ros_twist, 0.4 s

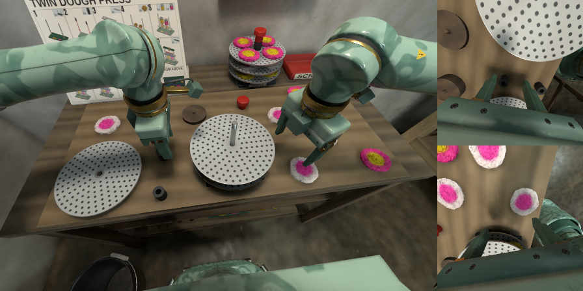R 409 -212 94, 0 0 -100, -94 -34 0, 91. L 452 85 92, 0 0 -100, -100 -1 0, 54. Base. Head -7 56. Camera 206 -9 430, 55 -7 -83, -12 -99 0

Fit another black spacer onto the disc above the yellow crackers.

right_twist: {linear: {x: -0.077, y: -0.091, z: -0.069}, angular: {x: 0.01, y: -0.01, z: 0.95}}
right_gripper: {position: 0.088}
left_twist: {linear: {x: 0.026, y: 0.063, z: -0.038}, angular: {x: 0.00, y: 0.00, z: 0.00}}
left_gripper: {position: 0.046}
cmd_vel: {linear: {x: 0.000, y: 0.000}, angular: {z: 0.000}}
head: {pan: 0.00, tilt: 0.00}
